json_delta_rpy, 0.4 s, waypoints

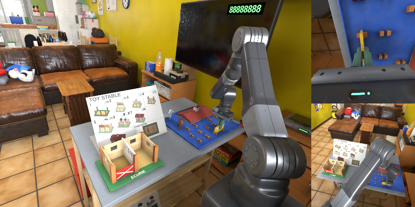R 443 -359 805, 0 0 -100, 100 4 0, 5. Base. Camera -46 508 1383, 73 -53 -44, -57 -82 6

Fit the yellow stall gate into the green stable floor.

{"arm": {"position": {"x": 0.1, "y": 2.0, "z": 18.9}, "grip": 0.00}, "base": {"forward": -0.1, "left": -0.1, "turn_left": 0.0}}
